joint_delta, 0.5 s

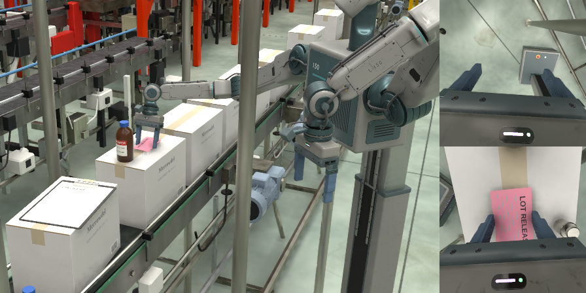R joints 10 61 65 74 -80 -66, 495 -708 274, 20 19 -96, 68 -73 0, 65. L joints -16 145 122 133 -50 23, 450 378 582, 0 0 -100, 0 -100 0, 110. Torso joints 796. Camera 1171 1369 1178, -40 -83 -39, -90 42 3

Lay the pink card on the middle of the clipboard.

R496503497505503496488 L500502500502501499500
